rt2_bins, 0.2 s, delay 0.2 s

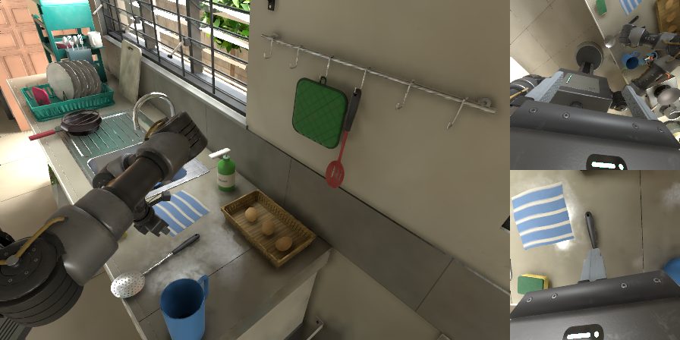R 490 -273 153, 36 -27 -89, -61 -80 0, 0. L 314 -39 804, 0 0 -100, 0 -100 0, 110. Camera -162 -578 916, 80 3 -60, 8 -100 5

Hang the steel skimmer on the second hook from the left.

0 127 132 105 132 134 128 138 128 128 128 128 128 128 0
